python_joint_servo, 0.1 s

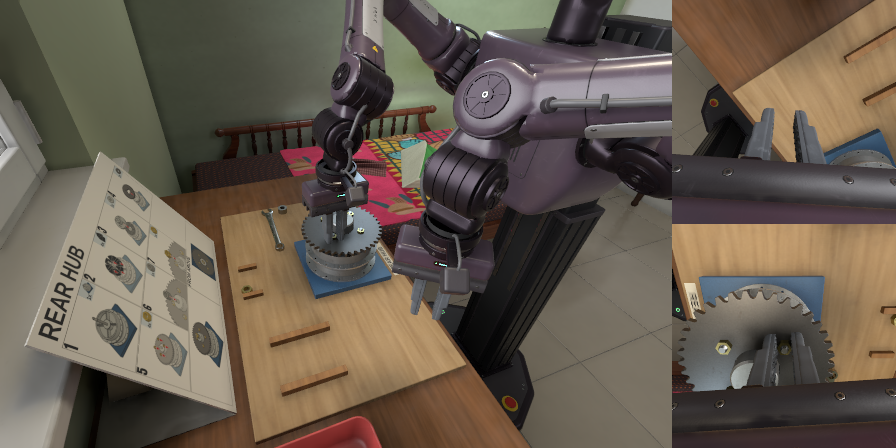R joints 128 8 -127 103 -53 30 -93, 452 -19 128, 0 0 -100, 100 8 0, 14. L joints 142 47 -133 125 -70 26 33, 399 217 168, 0 0 -100, 80 -60 0, 19. Torso joints 665. Base. Camera 633 459 552, -28 -74 -61, -94 34 2
right.servo_j([2.240, 0.142, -2.212, 1.791, -0.918, 0.531, -1.616])
right.gripper.move(0.014)
left.servo_j([2.473, 0.820, -2.322, 2.184, -1.217, 0.449, 0.571])
left.gripper.move(0.019)
torso.move(0.665)
base.move(0.000, 0.000, 0.000)

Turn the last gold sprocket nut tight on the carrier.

right.servo_j([2.178, 0.175, -2.141, 1.766, -1.020, 0.498, -1.198])
right.gripper.move(0.006)
